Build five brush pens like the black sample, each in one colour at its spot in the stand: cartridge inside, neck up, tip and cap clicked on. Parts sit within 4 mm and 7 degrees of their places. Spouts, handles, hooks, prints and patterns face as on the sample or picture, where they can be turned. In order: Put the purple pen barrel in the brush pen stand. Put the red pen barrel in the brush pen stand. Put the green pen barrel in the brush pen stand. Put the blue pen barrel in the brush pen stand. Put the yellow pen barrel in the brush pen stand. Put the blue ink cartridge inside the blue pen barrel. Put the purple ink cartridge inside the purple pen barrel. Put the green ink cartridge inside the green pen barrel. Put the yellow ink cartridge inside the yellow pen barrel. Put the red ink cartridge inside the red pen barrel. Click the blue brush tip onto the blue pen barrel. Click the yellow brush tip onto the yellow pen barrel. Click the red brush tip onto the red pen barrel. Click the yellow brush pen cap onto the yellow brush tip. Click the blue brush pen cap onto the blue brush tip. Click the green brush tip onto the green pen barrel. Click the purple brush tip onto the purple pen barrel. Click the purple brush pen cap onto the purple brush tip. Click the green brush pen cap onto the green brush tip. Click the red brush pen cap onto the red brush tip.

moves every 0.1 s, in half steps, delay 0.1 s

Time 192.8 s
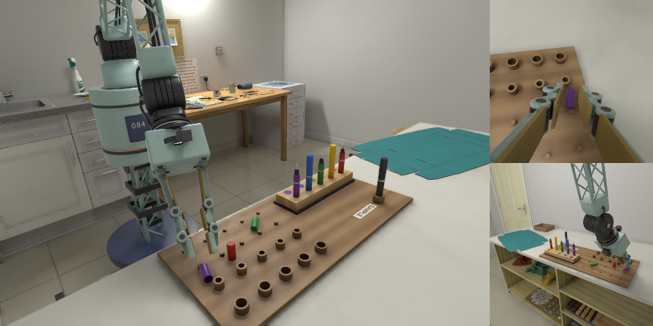C523 R473590370525576439407500463029e430417461

hold
hold
R500510500
R500522500
R500536500
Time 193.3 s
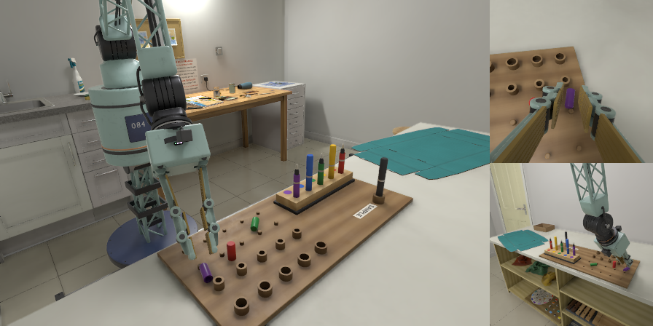C523 R472590370524576439407500463029e431418461

R500538500
R497530501
R500518500
hold
hold
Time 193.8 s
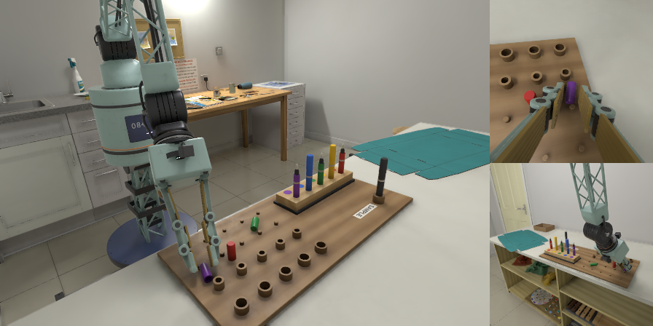C523 R472598370524576439407500463029e432424458

hold
hold
R498502499499500502472
hold
R500500500
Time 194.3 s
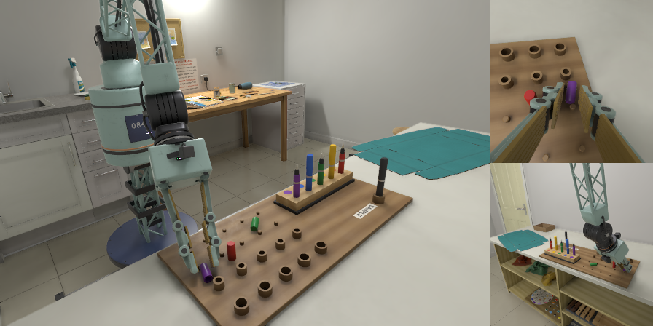C523 R473598370524576439407500463029e432424458

hold
hold
hold
hold
hold
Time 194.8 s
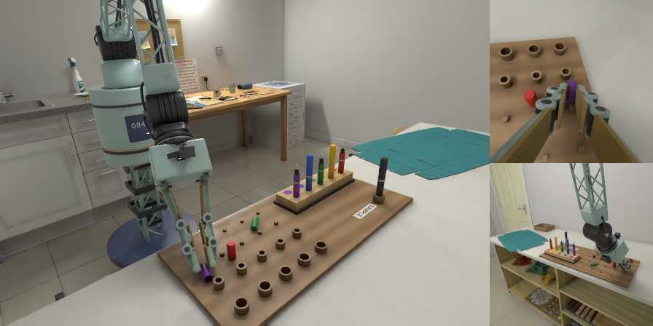C523 R472598370524576439407499463016e433424458

R500488500
R501472503501500498500
R509444510501502496500
R519426518506504496500
R532434529517508495500
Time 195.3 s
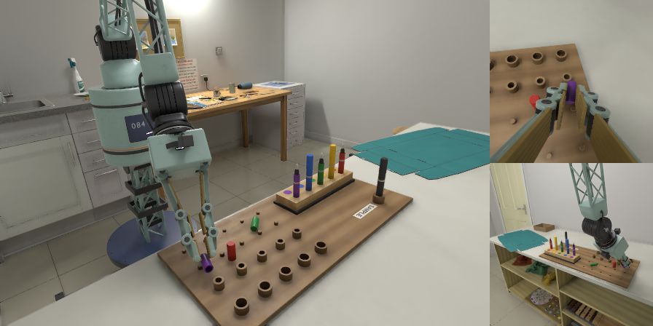C523 R473591371525575439407501464016e432420460

R538452535530514494500
R540470536535518491500
R538474535537518492500
R537476533538518490500
R539478533538518490500
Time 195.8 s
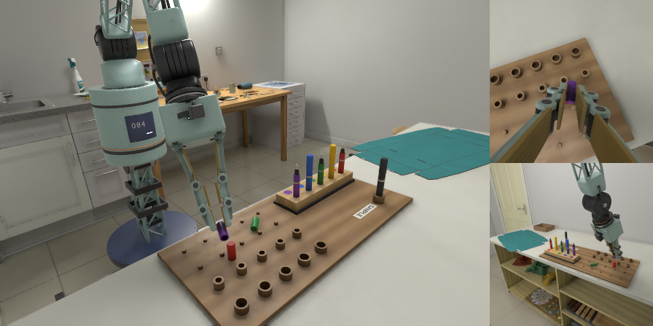C523 R482581380523587456403514479016e432407470

R542476532537518492500
R544474531537516492500
R539478533537516492500
R539480533538516490500
R539482533539516493500
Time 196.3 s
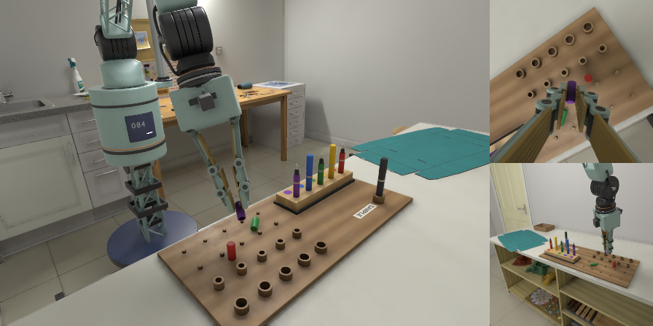C523 R491575388523595480403524501016e433405471

R537482533539514493500
R536482534539514493500
R536484534541514492500
R537484533541512492500
R537482533541510493500
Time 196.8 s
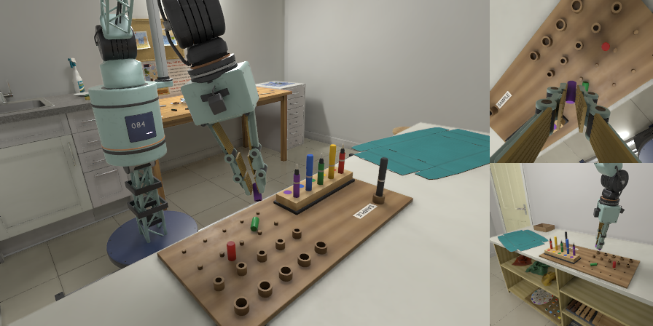C523 R500570396526596505405525520016e434410468

R536484534543510494500
R538486535542510496500
R536486534544506497500
R538486535544504497500
R538486535544504497500
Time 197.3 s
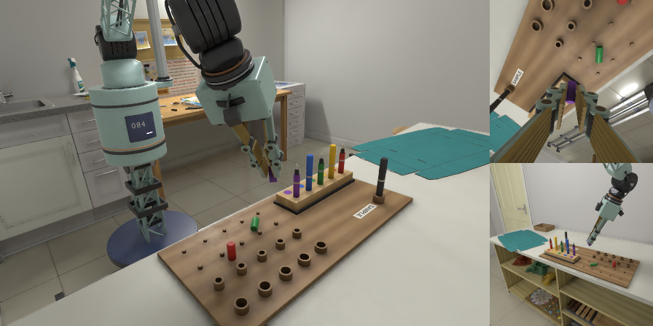C523 R510565406529588538408515536016e436424460

R540486538544502497500
R543486541544498497500
R546488544543494499500
R549492547534492500500
R549494547522492497500
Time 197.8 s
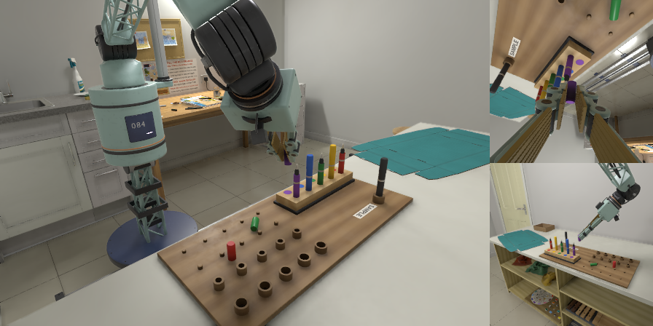C523 R520561415529573563408503538016e442448453

R534500536511494498500
R518506519
R505506504
hold
R500502500
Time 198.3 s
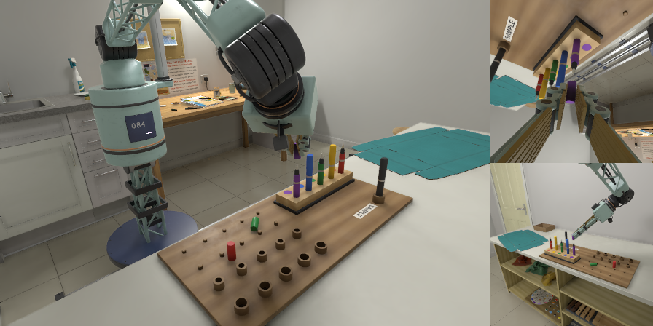C523 R527561422526566571406500534016e448458453

hold
hold
hold
R500512500501500503500
R502522501501500504500
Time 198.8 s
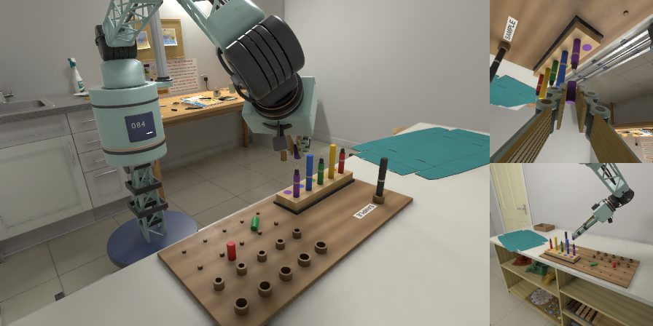C523 R527561422526566571406500535016e448458453

R502532501
R502532501
R500530500
R500526500
R500520500
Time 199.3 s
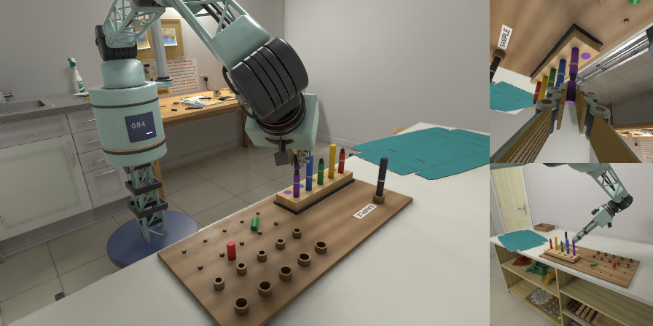C523 R527569422525566571406498534016e449464453

R500516500500500500500
R500514500
R500514500
R502516501499500502500
R501518503497500501500
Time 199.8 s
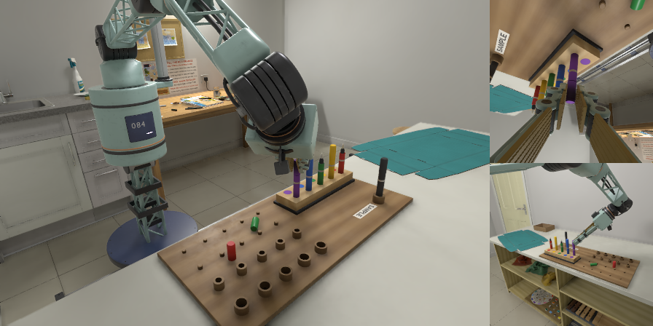C523 R527572422525565572406498534016e449467452

R501526504495500502500
R499532504
R501536504494500504500
R501540504
hold
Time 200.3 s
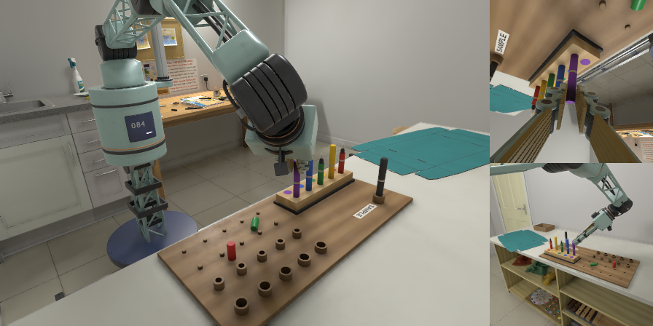C523 R527573422525565572406498534016e449468452

hold
R501514503497500503500
R502492501497500501500
R502488501
hold
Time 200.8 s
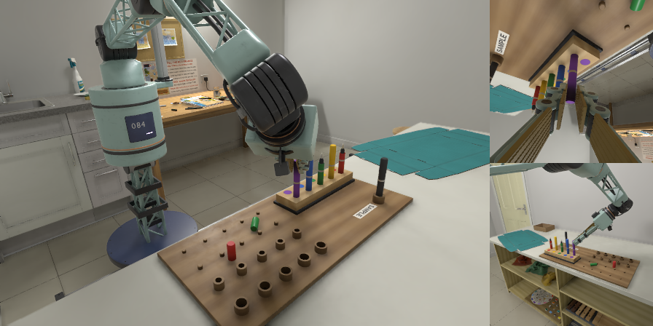C523 R527572422524565572406498534016e449468452

R501496498500500500500
hold
hold
hold
hold
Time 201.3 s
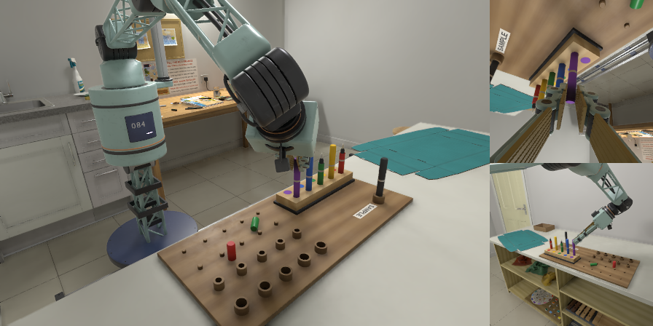C523 R527571422524566571406498534016e449466452

R500504500
R500508500
R500508500
R500504500
hold
hold
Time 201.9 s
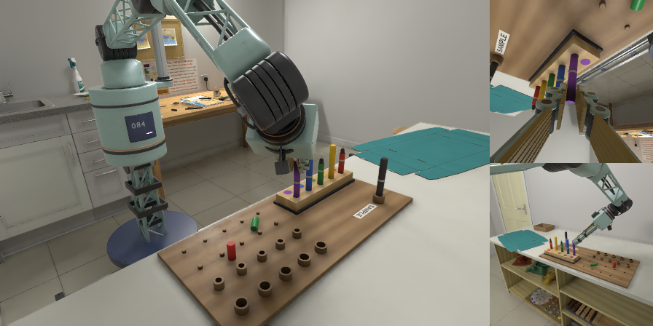C523 R527572422524566571406498534016e449467452

R500500500500500500512
hold
hold
hold
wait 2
R500490500
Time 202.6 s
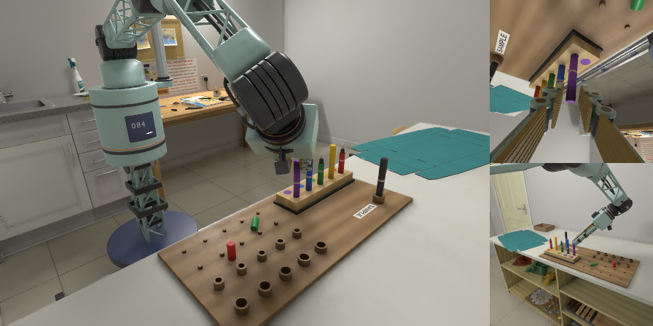C523 R527572422524566571406498534029e449467452

R498478499
R488462491
R473458480496496501500
R451488465489490502500
R433528455484484503500
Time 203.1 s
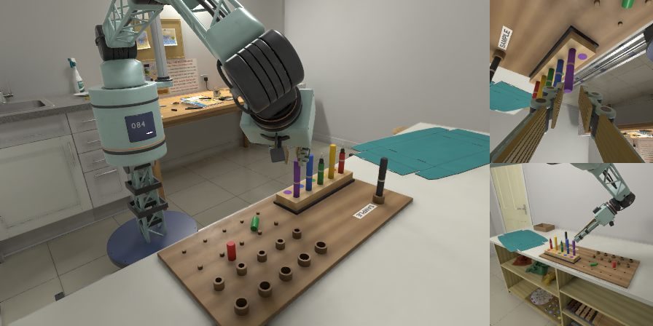C523 R525566420524566571406498534029e448462452

R429558449482482504500
R429566449479482505500
R432570452477482504500
R436572453477482504500
R448566462483486505500
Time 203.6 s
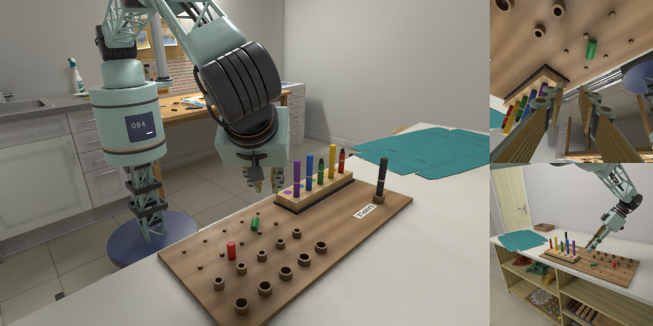C523 R506580407512578561402501519029e443464449

R465554474488492504500
R481538487
R491522495
R499510497497498501500
R500504500
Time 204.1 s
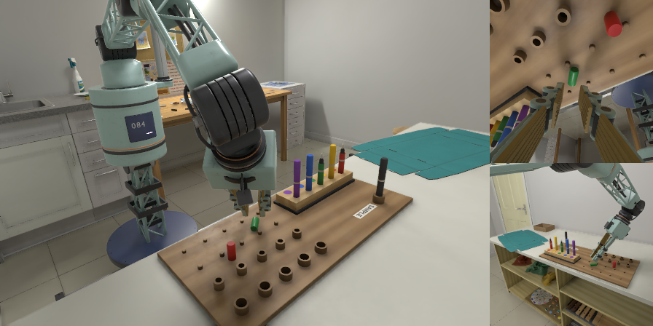C523 R499590402508582557401500514029e441469447

hold
hold
R501510498500502500500
R501524498500504500500
R500536500500504500500
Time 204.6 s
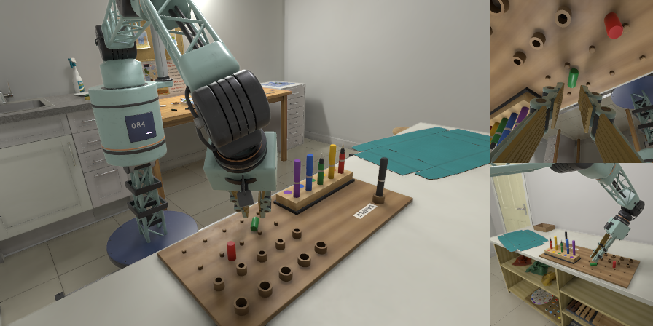C523 R499591402508582556401500514029e441469447

R500538500
R500530500
R500520500
hold
hold
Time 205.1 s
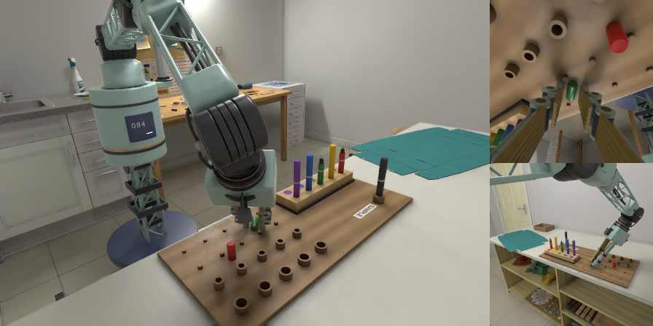C523 R499599402509582556401500515029e442475446

hold
R500500500500500500471
hold
hold
hold
